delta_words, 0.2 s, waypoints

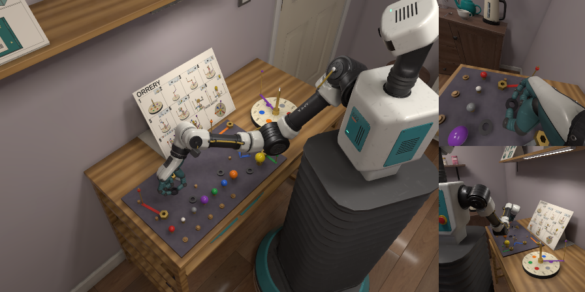R -158 1050 713, 18 93 -32, -87 0 -50, 13, tips 18 27 106, 18 65 108, 6 44 66, -10 42 59, -21 41 54. Base. Camera 1902, 0 75 67, 100 0 0

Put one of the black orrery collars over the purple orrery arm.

R right 20 up 40 away 31 cw 3 close 13t499503499i500495498m500500500r500500500l500500500 B500500500
